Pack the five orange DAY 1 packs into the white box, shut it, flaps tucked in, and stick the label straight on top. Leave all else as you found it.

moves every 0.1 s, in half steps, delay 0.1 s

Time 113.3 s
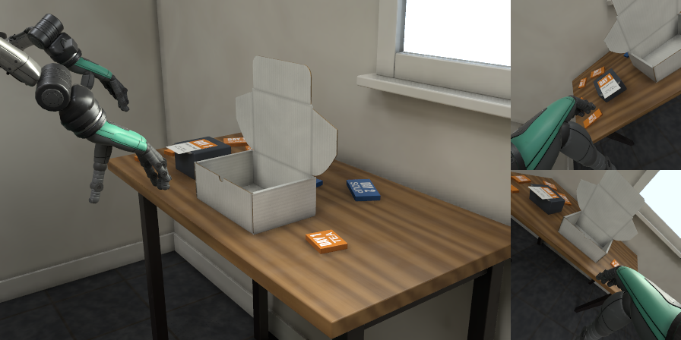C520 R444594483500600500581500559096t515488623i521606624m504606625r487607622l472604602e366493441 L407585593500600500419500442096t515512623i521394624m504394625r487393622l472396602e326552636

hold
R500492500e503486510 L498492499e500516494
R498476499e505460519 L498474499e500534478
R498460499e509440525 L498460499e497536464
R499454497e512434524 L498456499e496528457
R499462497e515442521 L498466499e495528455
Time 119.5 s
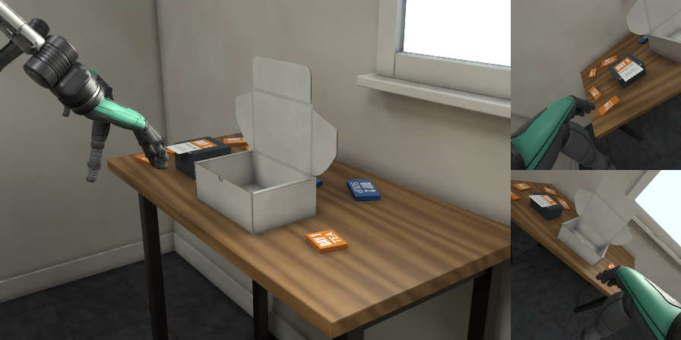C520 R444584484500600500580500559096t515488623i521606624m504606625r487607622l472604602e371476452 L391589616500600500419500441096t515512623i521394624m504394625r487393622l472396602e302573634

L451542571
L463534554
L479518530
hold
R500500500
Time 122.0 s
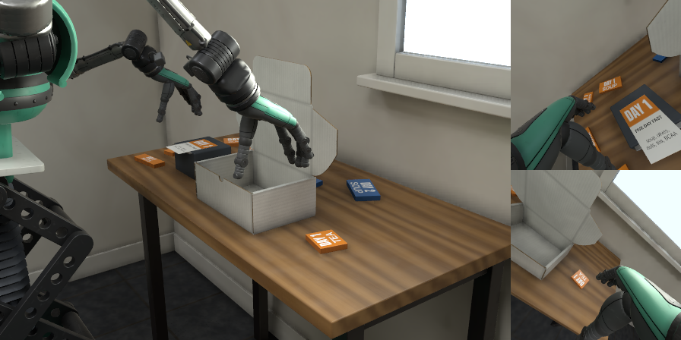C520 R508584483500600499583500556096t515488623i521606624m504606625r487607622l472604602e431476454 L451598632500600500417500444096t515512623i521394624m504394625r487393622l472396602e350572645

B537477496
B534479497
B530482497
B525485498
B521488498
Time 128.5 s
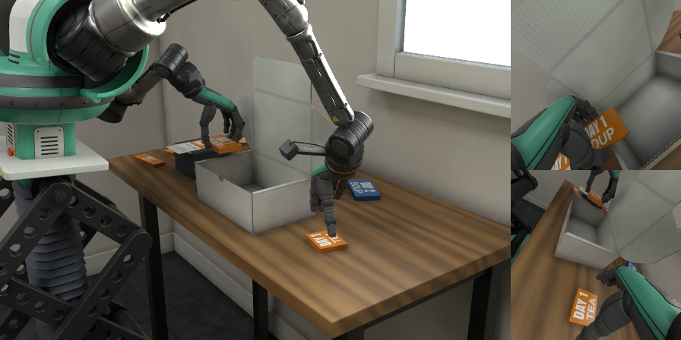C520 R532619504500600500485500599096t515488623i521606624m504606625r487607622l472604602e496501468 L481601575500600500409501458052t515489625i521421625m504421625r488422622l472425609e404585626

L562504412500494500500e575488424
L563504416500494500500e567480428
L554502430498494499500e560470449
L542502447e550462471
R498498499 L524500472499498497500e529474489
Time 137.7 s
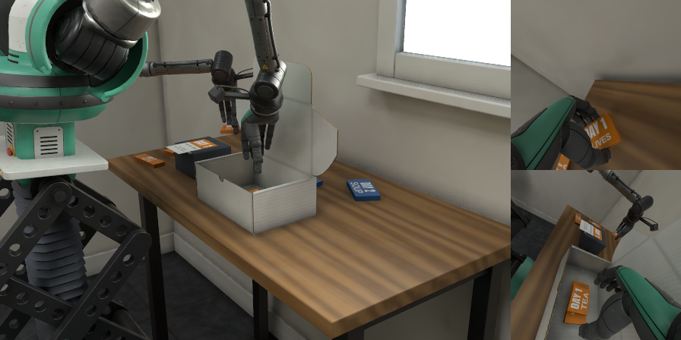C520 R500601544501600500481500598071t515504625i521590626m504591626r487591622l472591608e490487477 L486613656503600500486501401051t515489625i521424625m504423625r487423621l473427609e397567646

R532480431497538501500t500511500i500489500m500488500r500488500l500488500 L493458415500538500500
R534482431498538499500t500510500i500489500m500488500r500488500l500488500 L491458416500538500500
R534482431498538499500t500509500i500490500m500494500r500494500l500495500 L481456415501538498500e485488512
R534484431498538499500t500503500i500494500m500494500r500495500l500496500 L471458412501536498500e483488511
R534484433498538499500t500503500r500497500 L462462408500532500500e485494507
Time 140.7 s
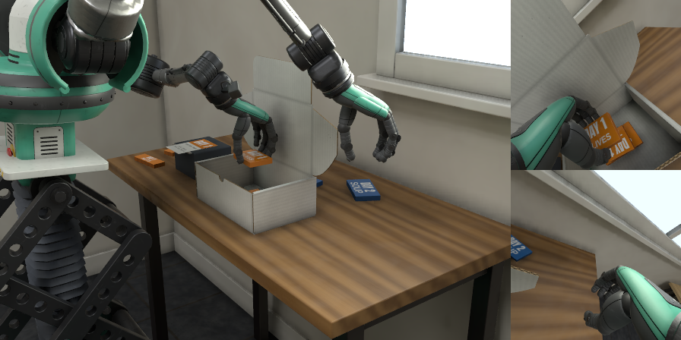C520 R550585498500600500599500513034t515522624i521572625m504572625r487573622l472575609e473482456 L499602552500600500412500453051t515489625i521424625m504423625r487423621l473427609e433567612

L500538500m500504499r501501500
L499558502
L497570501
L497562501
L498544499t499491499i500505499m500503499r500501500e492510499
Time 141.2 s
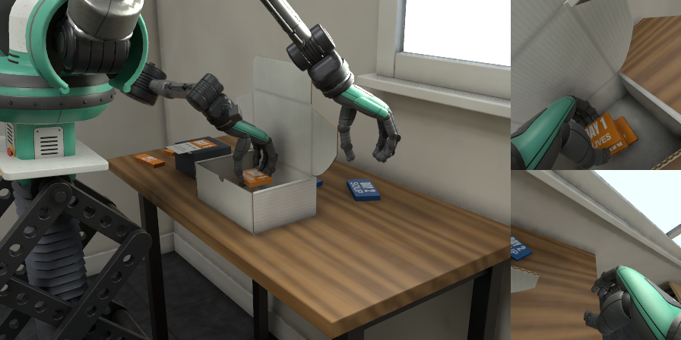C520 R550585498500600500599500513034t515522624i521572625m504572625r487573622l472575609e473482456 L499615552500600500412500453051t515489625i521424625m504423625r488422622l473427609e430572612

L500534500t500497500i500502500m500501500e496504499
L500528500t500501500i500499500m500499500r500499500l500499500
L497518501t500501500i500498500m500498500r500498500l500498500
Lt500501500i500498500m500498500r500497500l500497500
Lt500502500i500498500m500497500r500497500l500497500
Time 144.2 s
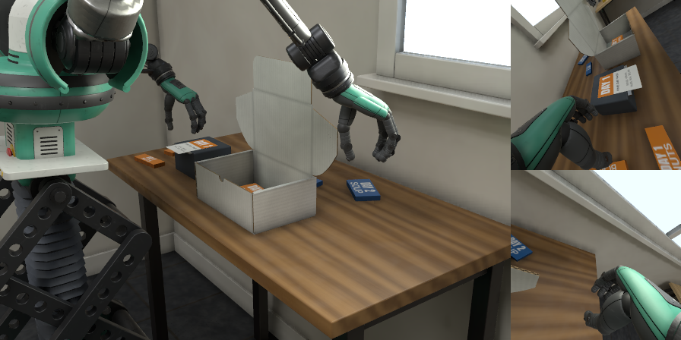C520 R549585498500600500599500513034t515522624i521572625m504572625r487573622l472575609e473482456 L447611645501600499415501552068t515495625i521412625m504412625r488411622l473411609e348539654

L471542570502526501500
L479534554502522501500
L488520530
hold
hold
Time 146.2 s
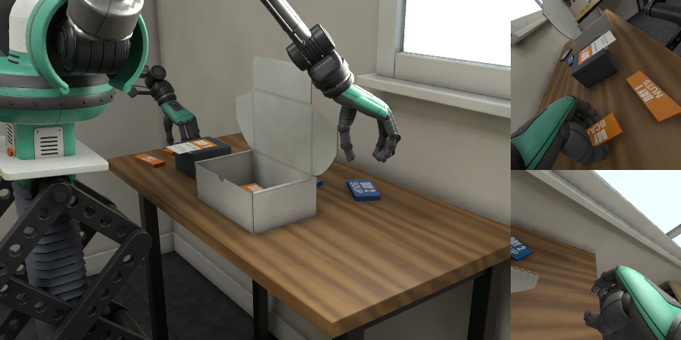C520 R550585498500600500599500513034t515522624i521572625m504572625r487573622l472575609e473482456 L442629660500600500426500567039t515483625i521429625m504428626r488428622l473409609e355546655

Lt499500500i500503500m500506500r500505500
L500496500t500496499m500501499r500505500
L501474496t500491498i500502499r500501500
L504450489500496500500t500485498i500504499m500500499r500501499
L512432464500488500500r500502499
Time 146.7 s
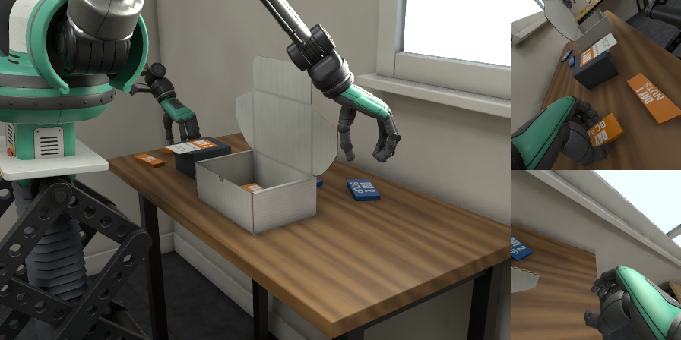C520 R550585499500600500599500513034t515522624i521572625m504572625r487573622l472575609e473482456 L442626660500600500426500567036t516482624i521431625m504430625r488431622l473409609e355546655

L522428438500480500500i500507498m500504499
L531434418500474500500r500502499
L536444409500470500500t499489498
L538456403498466499500
L539464399498466499500
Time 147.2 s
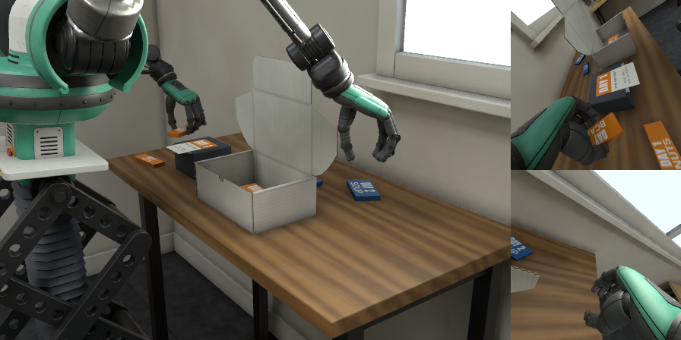C520 R549585498500600500599500513034t515522624i521572625m504572625r487573622l472575609e473482456 L449610641499600501413499550035t516481625i521431625m503431625r488431621l473409609e349540654

L540474396498466499500
L543480394498466499500e549516513
L545486395498466499500
L546490397500466500500
L549494396500464500500
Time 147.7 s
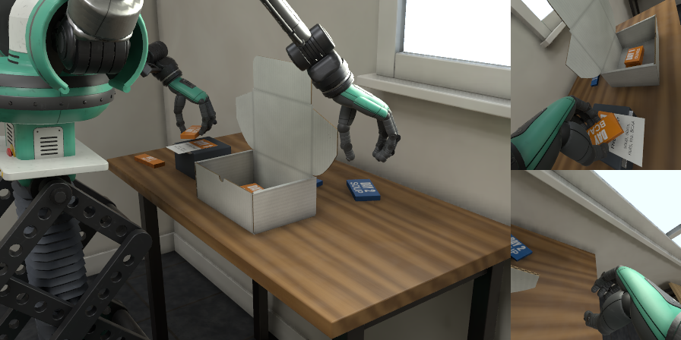C520 R549585498500600500599500513034t515522624i521572625m504572625r487573622l472575609e473482456 L460604614499600500402500522035t516481625i521431625m503431625r488431621l473409609e359544656

L551492397501464498500
L552492398499466497500
L554494398499468497500
L559496402500468500500e640544445
L561498403500468500500e637534429
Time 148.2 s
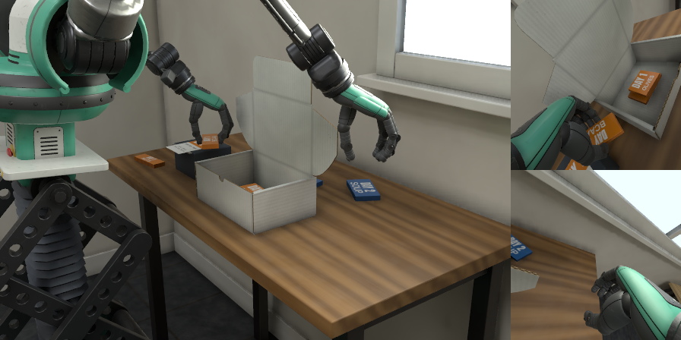C520 R550585499500600500599500513034t515522624i521572625m504572625r487573622l472575609e473482456 L474603587500600499400500492035t516481625i521431625m503431625r488431621l473409609e390558652

L563496403500468500500e629528416
L563496403500470500500e616522405
L565496404500470500500e604514396
L564496408500472500500e591508392
L555498422500476500500e570504403
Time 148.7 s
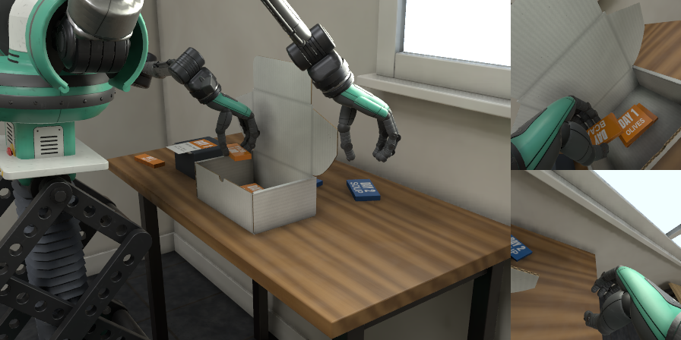C520 R550585499500600500599500513034t515522624i521572625m504572625r487573622l472575609e473482456 L491602562499600500407499463035t516481625i521431625m503431625r488431621l473409609e422565630

L543498439501482498500e548498423
L523498465501490498500
hold
hold
L499498502
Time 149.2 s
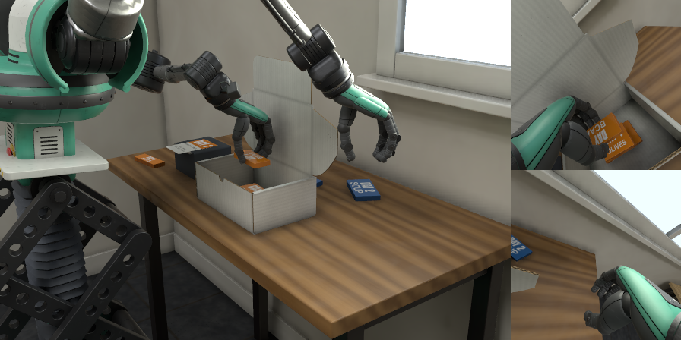C520 R550585498500600500599500513034t515522624i521572625m504572625r487573622l472575609e473482456 L498602552499600500412500453035t516481625i521431625m503431625r488431621l473409609e434565613

hold
hold
L502526501
L502554501
L500566500500498500500
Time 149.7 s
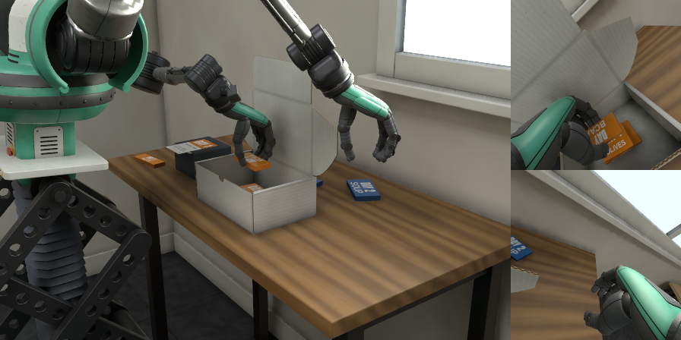C520 R550585498500600500599500513034t515522624i521572625m504572625r487573622l472575609e473482456 L499606552500600500412500453035t516481625i521431625m503431625r488431621l473409609e433565613

L500562500t499491499i500504500m501502500r500501500
L500552500t500497500i500501500m500501500
L500538500t500501500i500499500m500499500r500499500
L500520500t500501500r500499500l500499499
Lt500502500i500498500m500498500r500498500l500498499
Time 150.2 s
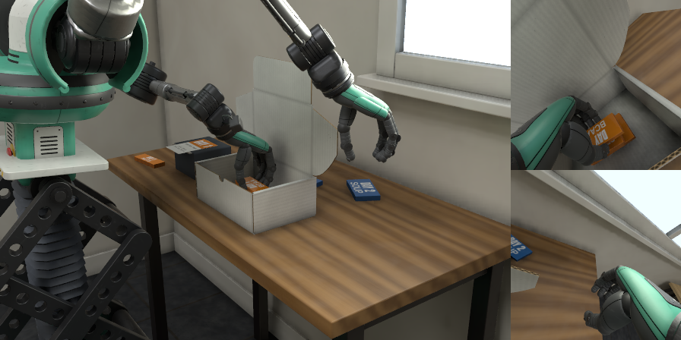C520 R550585498500600500599500513034t515522624i521572625m504572625r487573622l472575609e473482456 L499619552500600500412500453038t516483625i521430625m504430625r487430622l473409609e430571612

Lt500502500i500498500m500497500r500497500l500497499
L498494499t500505500i500493500m500493500r500494500l500497499
L498474499t500510500i500487500m500487500r500487500l500493497e506486506
L498448499t499500500i500496500m500496500r500495500l500497499e512478508
L488424492t499503500i500495500m500495500r500493500l499494497e513476506
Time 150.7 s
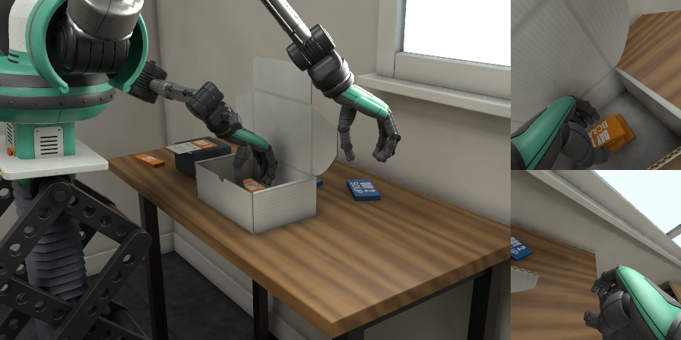C520 R550585498500600500599500513034t515522624i521572625m504572625r487573622l472575609e473482456 L499616552500600500412500452055t516490625i521420625m504420625r488421622l473407608e431571612

L474414483t500503500i500495500m500495500r500494500l499493497e515474501
L462428474i500493500r500493500e518464502
L459452473500500500500l500497498e522458503
L472476482l500501500e514470503
Ll500502501
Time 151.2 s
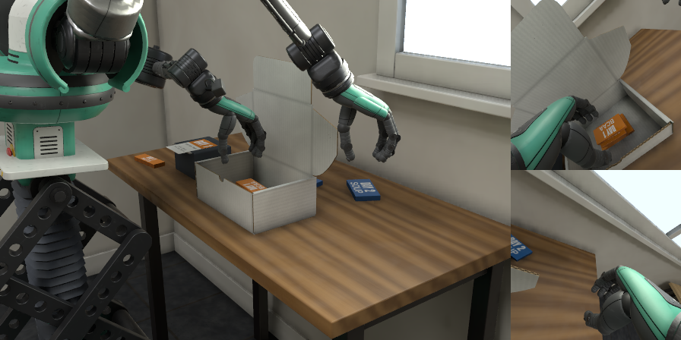C520 R549585498500600500599500513034t515522624i521572625m504572625r487573622l472575609e473482456 L491599547501600500412501453064t515493625i521414625m504414625r488413622l472401605e435562613

Ll500502501
Ll500502501
Ll500504502
Ll500504502 B497498500
Ll500504502 B491494500
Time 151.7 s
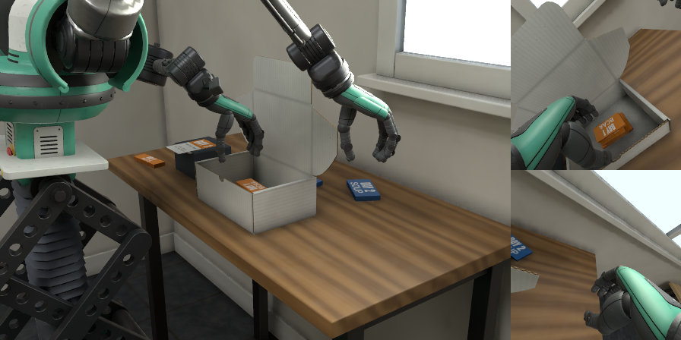C520 R550585498500600500599500513034t515522624i521572625m504572625r487573622l472575609e473482456 L491599546500600500412500453064t515493625i521414625m504414625r488413622l472405607e436561613

Ll500504502 B485488500
Ll500504501 B479484500
B473480500
B469476500
B465473500
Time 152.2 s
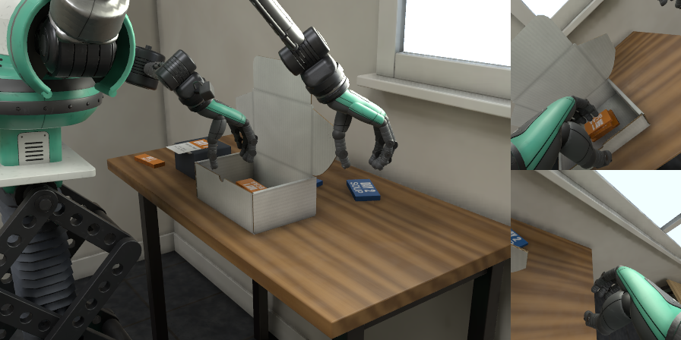C520 R545585486500600500599500513034t515522624i521572625m504572625r487573622l472575609e470482446 L486599535500600500412500453064t515493625i521414625m504414625r488413622l472411609e432561603

B463472500
B461471500
B460469500
B460469500
B461471500
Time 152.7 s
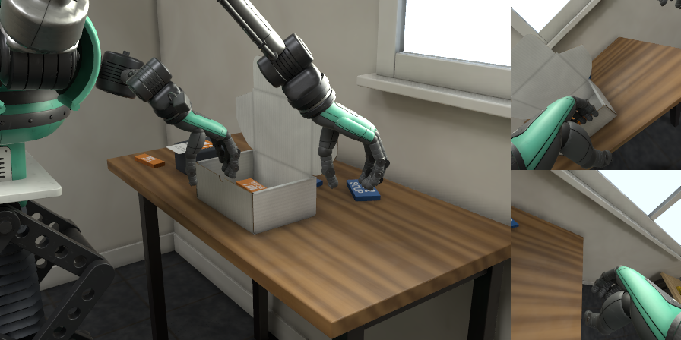C520 R537585462500600500599500513034t515522624i521572625m504572625r487573622l472575609e461482422 L478599510500600500412500453064t515493625i521414625m504414625r488413622l472411609e424561579

B464473500
L499500502 B467475501
B471478501
B476482500
B482486499
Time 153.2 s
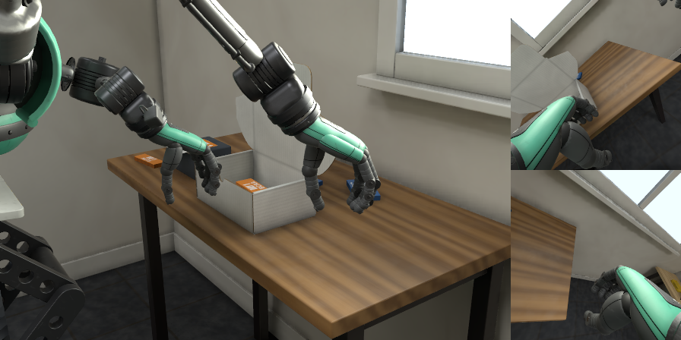C520 R529585442500600500599500513034t515522624i521572625m504572625r487573622l472575609e453482401 L470599489500600500412500452064t515493625i521414625m504414625r488413622l472411609e416561558

B488490500
B494495500
hold
hold
hold
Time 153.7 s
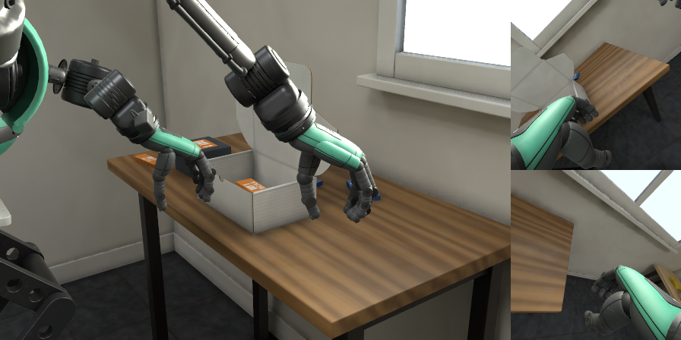C520 R527585436500600500599500513034t515522624i521572625m504572625r487573622l472575609e451482394 L468599484500600500412500452064t515493625i521414625m504414625r488413622l472411609e413561551

hold
hold
L491502526
L484508558500498500500
L476512587500496500500
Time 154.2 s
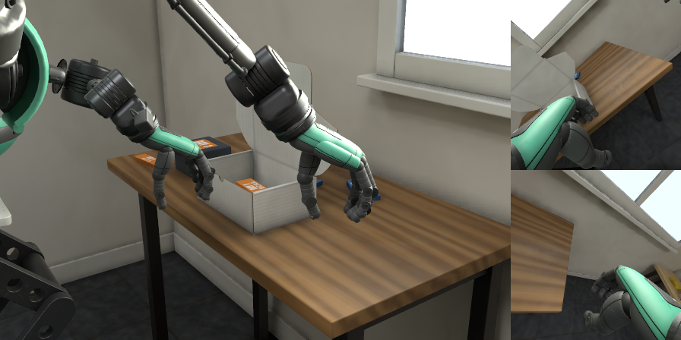C520 R527585436500600500599500513034t515522624i521572625m504572625r487573622l472575609e451482394 L467599488500600500412500452064t515493625i521414625m504414625r488413622l472411609e412561553

L471512602500494500500e443500584
L466512609500494500500e431494588
L466512609500496500500e424492584
L464512608502496501500e416490577
L462514610502494501500e410486570
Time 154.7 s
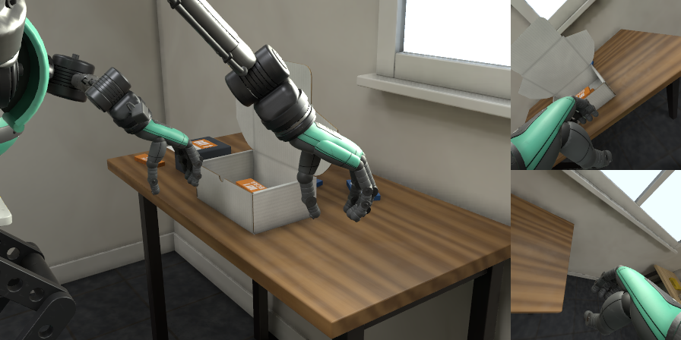C520 R527585436500600500599500513034t515522624i521572625m504572625r487573622l472575609e451482394 L459603515500600500414500449064t515493625i521414625m504414625r488413622l472411609e396561574

L460512609e404482564
L459512606500496500500e400480556
L459510606500494500500e397476547
L459510606500494500500e396472536
L457510606502494501500e395468529
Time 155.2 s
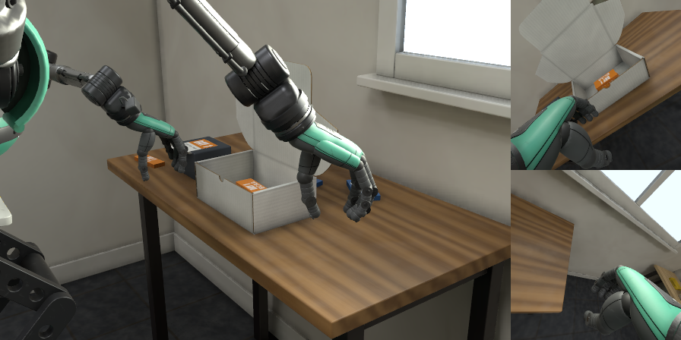C520 R527585436500600500599500513034t515522624i521572625m504572625r487573622l472575609e451482394 L449606543501600500417501445064t515493625i521414625m504414625r488413622l472411609e371556590

L456510608
L457510606500496500500
L457510606500494500500
L457510606500494500500
L458510608500494500500
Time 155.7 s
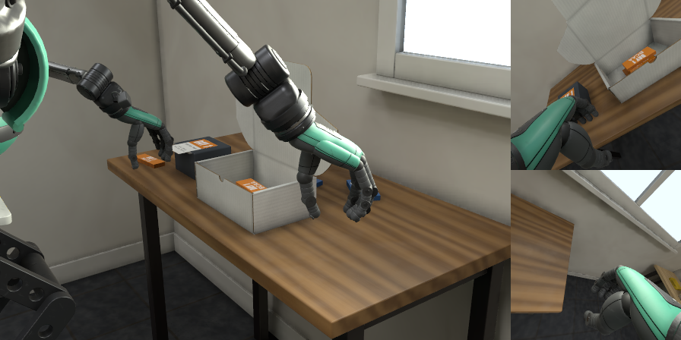C520 R527585436500600500599500513034t515522624i521572625m504572625r487573622l472575609e451482394 L437609571501600500419501441064t515493625i521414625m504414625r488413622l472411609e344547594

L460510609500494500500
L461512607
L463512608500496500500
L468512610502494501500
L475516610502494501500
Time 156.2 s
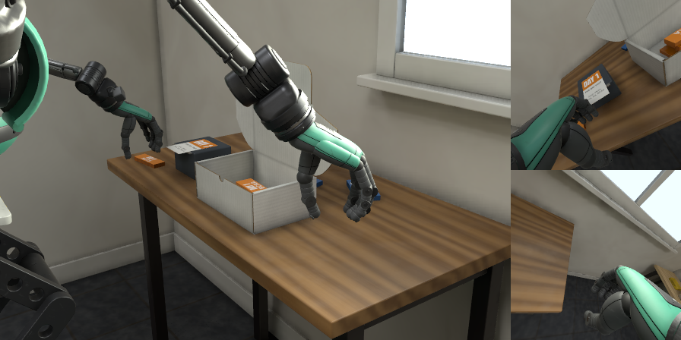C520 R527585436500600500599500513034t515522624i521572625m504572625r487573622l472575609e451482394 L427612600500600500422500437064t515493625i521414625m504414625r488413622l472411609e327540592

L481518610500496500500
L489520611500496500500
L494520608500496500500
L497518594502496501500
L498514573502496501500e525504509
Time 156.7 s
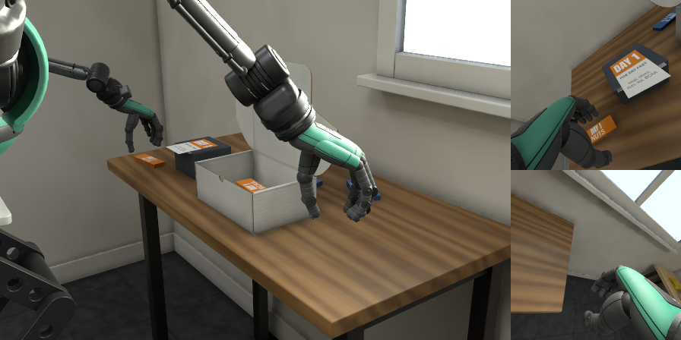C520 R527585436500600500599500513034t515522624i521572625m504572625r487573622l472575609e451482394 L424617628500600500424500435064t515493625i521414625m504414625r488413622l472411609e327540592

L499508540
L502500513
hold
hold
L501520498i500503500m500503500r500503500l500504500
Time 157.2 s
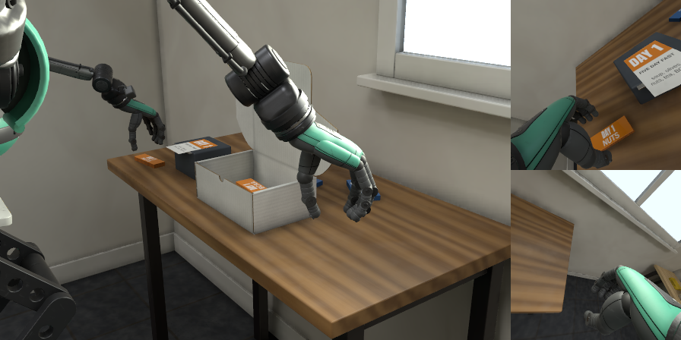C520 R527585436500600500599500513034t515522624i521572625m504572625r487573622l472575609e451482394 L424619636500600500425500434064t515493625i521414625m504414625r488413622l472411609e330541593

L501540496t500497500i500505500m500505500r500505500l500506500
L501552496l500506500
L501546496i500505500m500505500r500505500l500506500
L499530497t499497500i500505500m500505500r500505500l500506500
Li500505500m500505500r500505500l500506500
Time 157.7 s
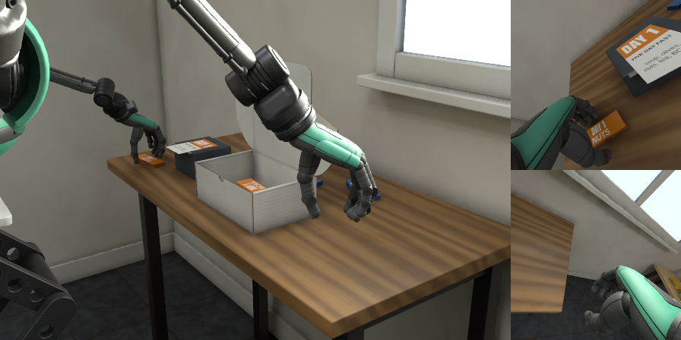C520 R527585436500600500599500513034t515522624i521572625m504572625r487573622l472575609e451482394 L424629635499600500425500434056t516491625i521420625m504420625r488419622l472419609e333544593

Lt500497500i500505500m500505500r500505500l500506500
Lt500497500i500505500m500505500r500505500l500506500
Lt500496500i500505500m500505500r500505500l500506500
Lt500495500i500505500m500505500r500505500l500505500
Lt500494500i500505500m500505500r500505500l500505500
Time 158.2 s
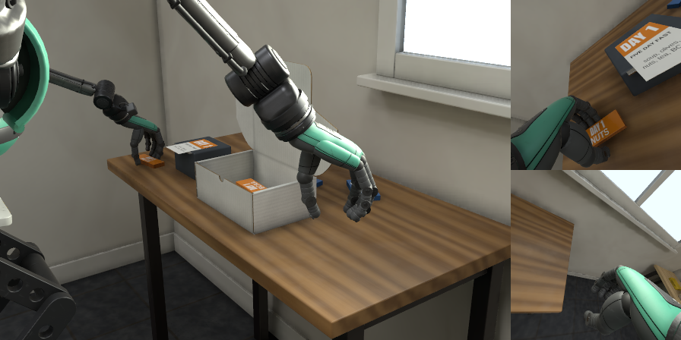C520 R527585436500600500599500513034t515522624i521572625m504572625r487573622l472575609e451482394 L424629635500600500425500434043t515486625i521427625m504428625r488427622l472429609e333544593

Lt500494500i500505500m500505500r500505500l500505500
Lt500494500i500505500m500506500r500505500l500505500
Lt500493500i500505500m500506500r500505500l500505500
L501496498t500496499i500501499m500501499r500506500l500502500
L501476498t500491498i500503499m501501499
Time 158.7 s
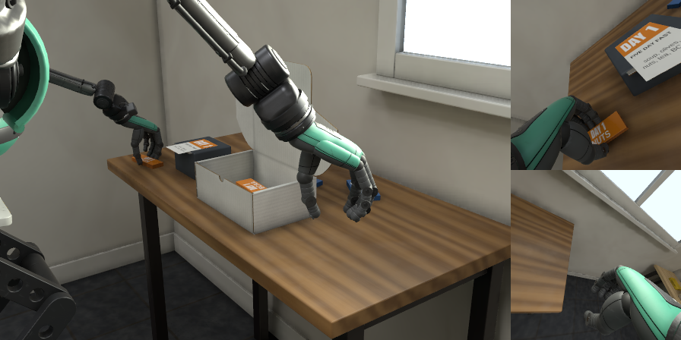C520 R527585436500600500599500513034t515522624i521572625m504572625r487573622l472575609e451482394 L424629635500600500425500434032t515481625i521433626m504434626r488434622l472436609e333544593

L502452494499500497500t501486497i500504498m501502498r500502499
L508430477499502497500t500486497i499506499r500503499
L515420457500504500500m500503499
L530424438500506500500r500502499
L542434428498506499500r500503499
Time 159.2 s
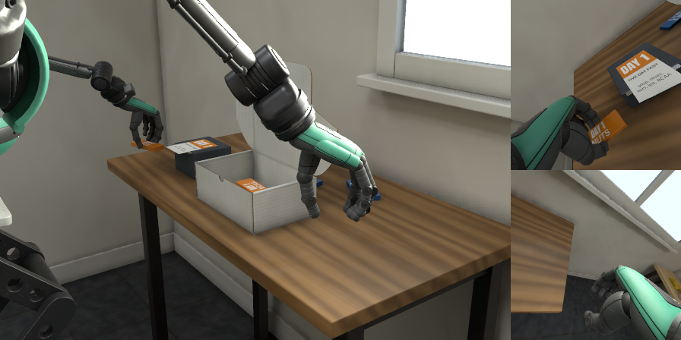C520 R527585436500600500599500513034t515522624i521572625m504572625r487573622l472575609e451482394 L426614629500600500424501435031t516479624i521432625m504433625r487435622l472436609e329540592

L554450424498506499500i500507498
L563462422500506500500
L568476420500506500500
L571482419500506500500e562512511
L573488419499508502500e569512509
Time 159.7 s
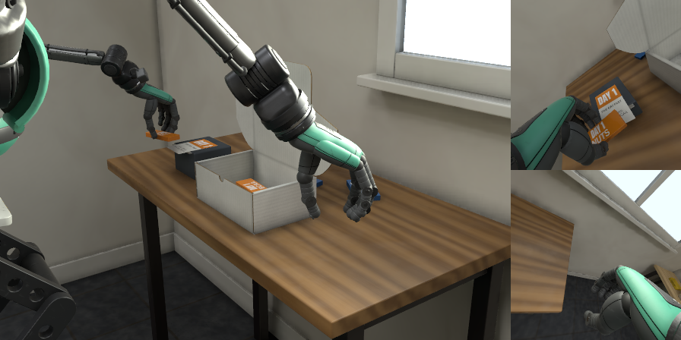C520 R527585436500600500599500513034t515522624i521572625m504572625r487573622l472575609e451482394 L442603608501600500421501439031t516479624i521432625m504433625r487436622l472436609e336541594

L574488420500508500500t498488498r501502499e574514507
L572494421500506500500e578518502
L572496421500506500500e582518497
L574496422500506500500t500488498r500500501e584516491
L576498423500506500500e587516486
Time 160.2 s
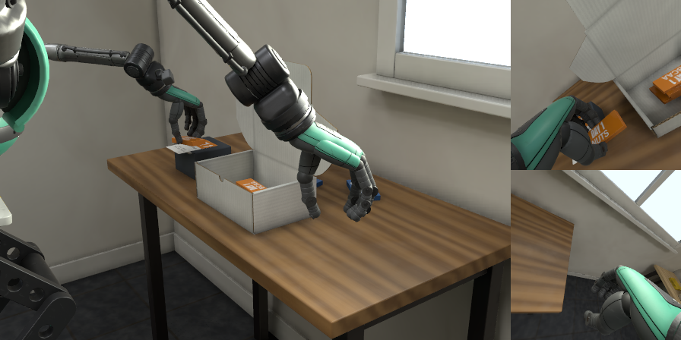C520 R527585436500600500599500513034t515522624i521572625m504572625r487573622l472575609e451482394 L461601587500600500417500444031t514479624i521433625m504433626r488437621l472436609e355545595

L576498423500506500500e589514480
L577498425500506500500m500505498r500501500
L577498425501506498500
L577498425501506498500
L579498426498506499500e585504456
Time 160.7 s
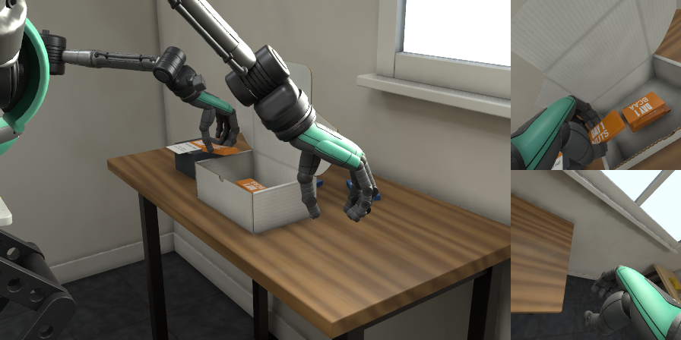C520 R527585436500600500599500513034t515522624i521572625m504572625r487573622l472575609e451482394 L481601568500600500414500449031t514479624i521433625m504433626r488437622l472436609e379549589

L577498430500506500500e580498452
L565498440501506498500
L548500453
L526498475500502500500
hold
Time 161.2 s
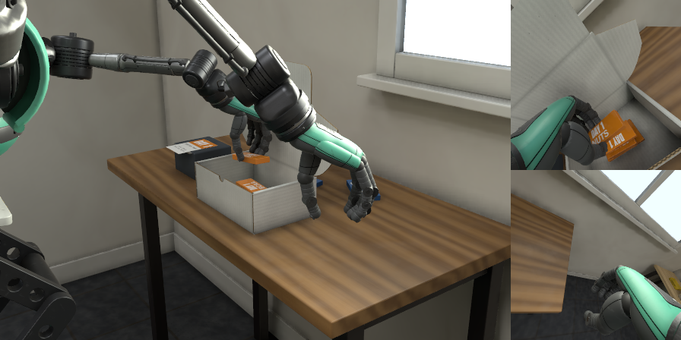C520 R527585436500600500599500513034t515522624i521572625m504572625r487573622l472575609e451482394 L498601552500600500412500453031t514479624i521433625m504433626r488437622l472436609e398550578

Lt502488498
hold
hold
hold
L502524501
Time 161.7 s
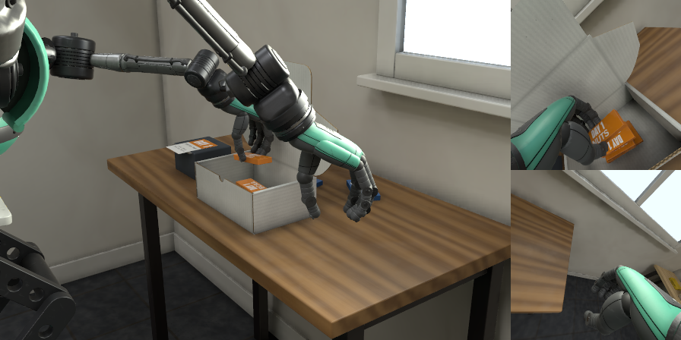C520 R527585436500600500599500513034t515522624i521572625m504572625r487573622l472575609e451482394 L498601552500600500412500453031t515479624i521433625m504433625r488438622l472436609e399550577

L502546501
L502556501
L502550501t500491498i500505499m500503499
L501542498t500497500i500502500m500501500
L500532500t500501500i500499500m500499500r500499500
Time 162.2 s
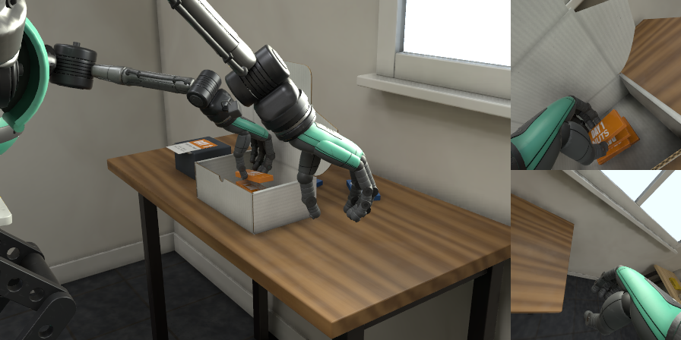C520 R527585436500600500599500513034t515522624i521572625m504572625r487573622l472575609e451482394 L499613552500600500412500453031t515479624i521432625m504433625r488438622l472436609e399555575

L500518500t500501500i500499500m500499500r500498500l500498500e500502500
Lt500502500i500498500m500498500r500497500l500497500e499496502
Lt500502500i500497500m500497500r500496501l500496500
L499502502t500505500i500493500m500492500r500491501l500493500
L499480502498500499500t500509500i500489500m500487500r500485500l499483500
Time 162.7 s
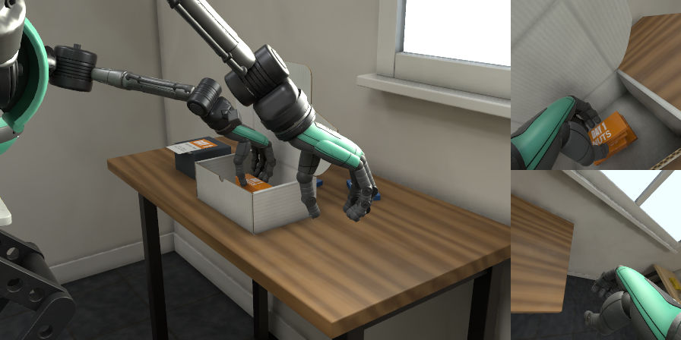C520 R527585436500600500599500513034t515522624i521572625m504572625r487573622l472575609e451482394 L499616552500600500412500453038t515483625i521430625m504430626r488435622l472433609e399556574

L497454503t500493500i500502500m500502500r500496500l500497500
L485434518491498495500t500490499i500505499m500505499r500501500
L473430535484494490500t501485498i500509499m500509499
L461438558477492486500t500496500i500502500m500502500l501501500e432482555
L454450571472490484500t500499500l501500500
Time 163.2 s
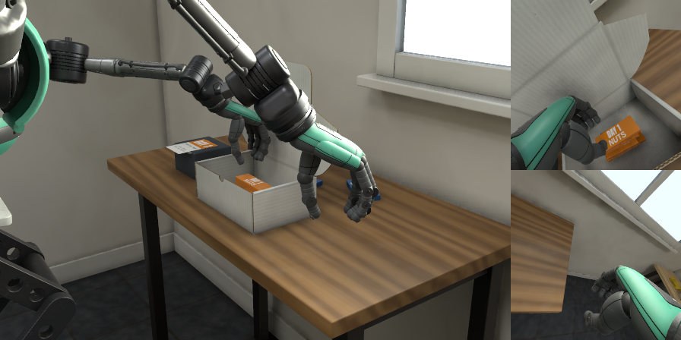C520 R527585436500600500599500513034t515522624i521572625m504572625r487573622l472575609e451482394 L495603557505600493413501451030t516475624i521430625m504430625r488429622l472428609e394553580

L449460580470488483500t500496500i500501500m500501500
L448466582471488481500t499500500i500501500m500501500
L450470582472488482500t500496499i500503499m500502499
L452472583472488482500t500503500i500500501m500501500
L458474583473488480500e419488519
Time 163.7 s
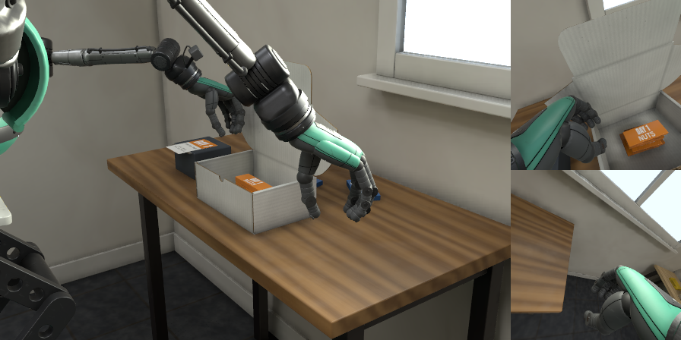C520 R527585436500600500599500513034t515522624i521572625m504572625r487573622l472575609e451482394 L483593577523592469419501441026t515473624i521432625m504431625r488430622l473428609e370551592

L465476583474488478500t500503501i500499501
L477478585474490478500m500499500
L489478585474490478500
L507476583474490478500
L521478575474490478500
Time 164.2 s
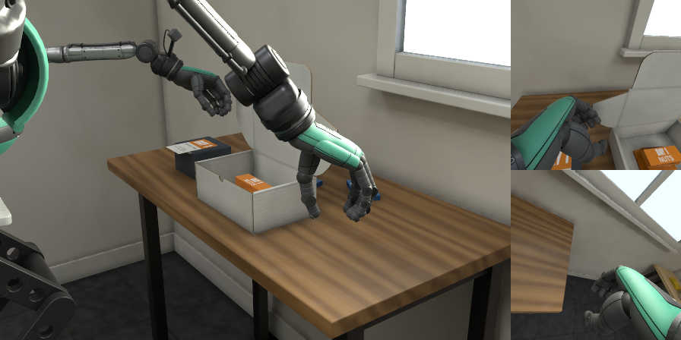C520 R527585436500600500599500513034t515522624i521572625m504572625r487573622l472575609e451482394 L478586598544576452425501433030t515476625i521431626m504430625r488430622l473428609e354550594

L528482559477492479500
L528488541484492484500
L518492521493496491500
L506498506497498497500
hold
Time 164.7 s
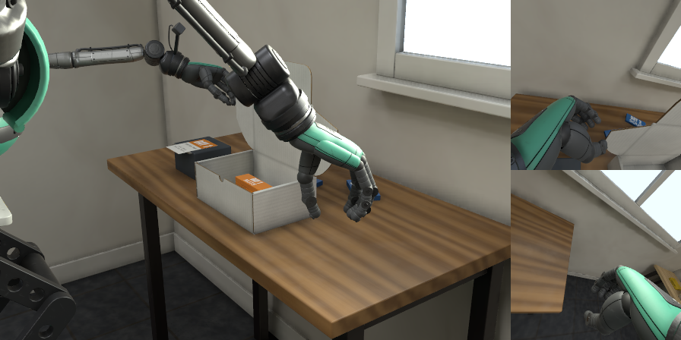C520 R527585436500600500599500513034t515522624i521572625m504572625r487573622l472575609e451482394 L484581610556561444429500429030t515476625i521431626m504430625r488430622l473428609e359554593

hold
hold
R499500504504502501500 L500498500
R494502511513508505500
R488504523526516509500
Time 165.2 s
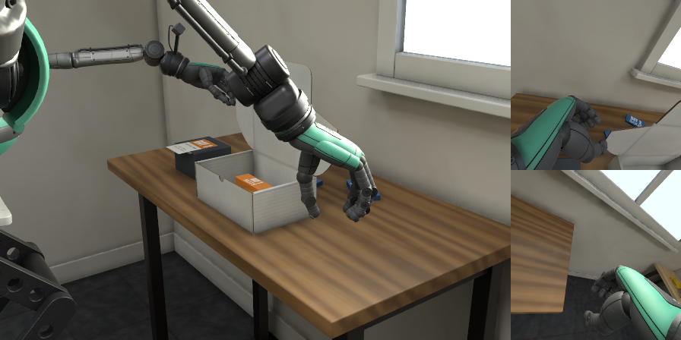C520 R527585437499600502599500512034t515522624i521572625m504572625r487573622l472575609e451482394 L484581610556561444429500429030t515476625i521431626m504430625r488430622l473428609e359554593

R483504536540524514500e499516478
R478500552555532519500e500520477
R478494564567542526500e499528468
R478484575577550533500e499538460
R480472582589556542500e500546458
